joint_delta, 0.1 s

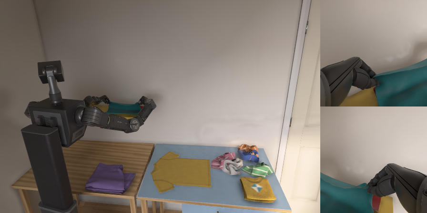R joints 51 22 -10 54 92 -53 -30, 724 -202 1247, 28 76 -59, 81 14 57, 0, tips 12 31 105, 18 41 105, 4 41 107, -11 39 103, -23 40 92. L joints 43 18 -38 97 2 -53 59, 678 59 1246, 58 -35 -74, -81 -15 -57, 0, tips 11 -34 105, 16 -44 106, 3 -43 106, -10 -38 102, -23 -40 92. Torso joints 938. Base. Camera -928 -1002 1906, 87 33 -36, 33 -94 -5

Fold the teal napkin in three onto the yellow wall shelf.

R466519487543477502549501t502520492i499491497m500493496r500500500l500501500 L480501496518504466501500t503481492i501511496m500506497r500499500l500500500 B500500500
